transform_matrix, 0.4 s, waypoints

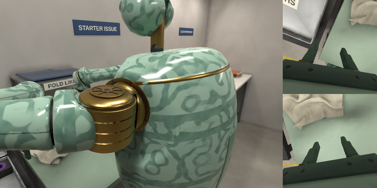R 463 -64 179, 9 0 -100, -1 -100 0, 59. L 432 191 179, 8 0 -100, -4 -100 0, 60. Base. Camera -122 457 554, 44 -84 -32, -89 -46 -1
right matrix: 0.996 -0.009 0.090 0.463 -0.010 -1.000 0.003 -0.064 0.090 -0.003 -0.996 0.179; gripper: 0.059
left matrix: 0.996 -0.042 0.085 0.432 -0.042 -0.999 -0.002 0.191 0.085 -0.001 -0.996 0.179; gripper: 0.060
base: 0.000 0.000 0.000

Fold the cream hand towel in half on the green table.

right matrix: 0.996 -0.064 0.069 0.471 -0.064 -0.998 0.002 -0.074 0.069 -0.007 -0.998 0.138; gripper: 0.057
left matrix: 0.901 -0.430 0.057 0.453 -0.429 -0.903 -0.026 0.171 0.063 -0.001 -0.998 0.151; gripper: 0.057
